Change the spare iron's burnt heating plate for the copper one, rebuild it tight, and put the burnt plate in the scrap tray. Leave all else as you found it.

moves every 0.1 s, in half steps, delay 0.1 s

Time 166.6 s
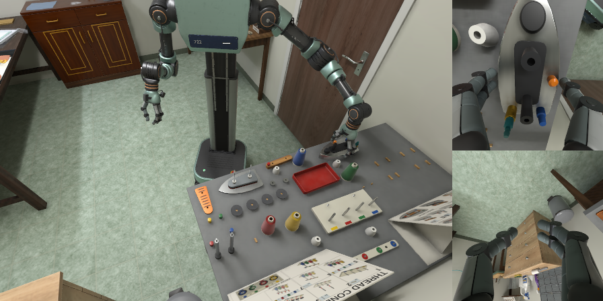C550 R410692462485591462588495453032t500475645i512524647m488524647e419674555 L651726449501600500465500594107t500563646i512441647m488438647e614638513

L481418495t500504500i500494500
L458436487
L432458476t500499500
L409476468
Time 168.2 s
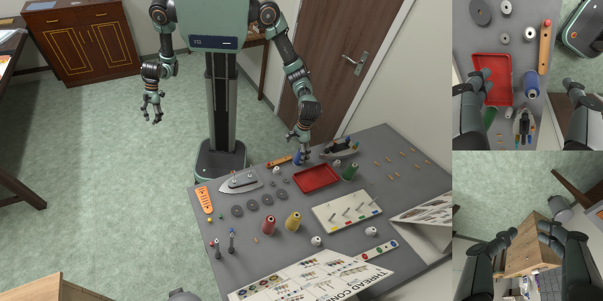C550 R410691462485591462588495453032t500475645i512524647m488524647e419674555 L579703422500600500465500594118t500568646i512433647m488433647e590658501

L396486461500498500500
L397486463
L396488464
L397488463
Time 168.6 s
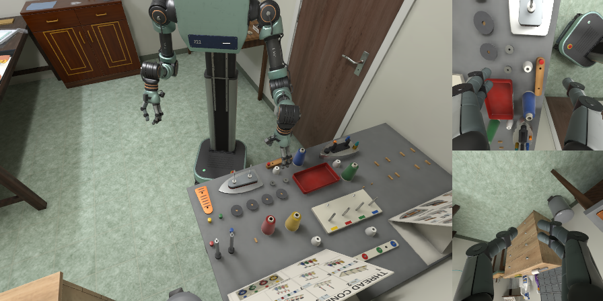C550 R409692462485591463588495453032t500475645i512524647m488524647e419674555 L557700413500600500464500593118t500568646i512433647m488433647e567665490

L396488461
L397490463
L404496466498500501500
L415498470
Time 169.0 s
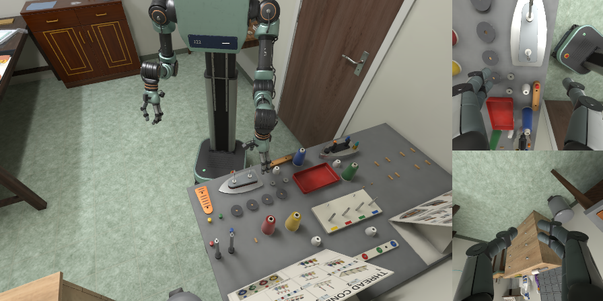C550 R409692462485591462588495453032t500475645i512524647m488524647e419674555 L534699405500600501464499593118t500568646i512433647m488433647e545662482

L435500477
L457500485
L481500495
L495498498
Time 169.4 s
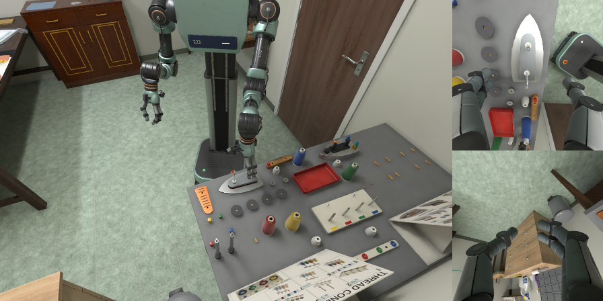C550 R409692462485591462588495453032t500475645i512524647m488524647e419674555 L521699400500600500464500593118t500568646i512433647m488433647e533658477

hold
hold
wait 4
L502498503
L504500503
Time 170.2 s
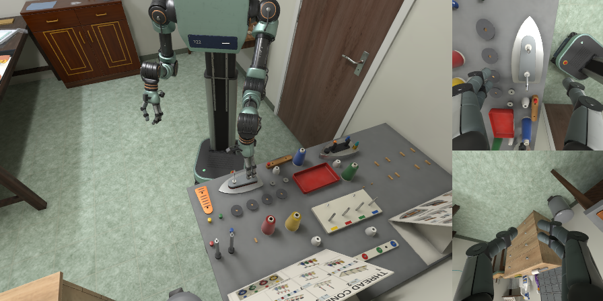C550 R409692462485591462588495453032t500475645i512524647m488524647e419674555 L521699400500600500464500593118t500568646i512433647m488433647e533658477

L504500503
hold
hold
L501514502500498500500t500494500i500506500m500507500
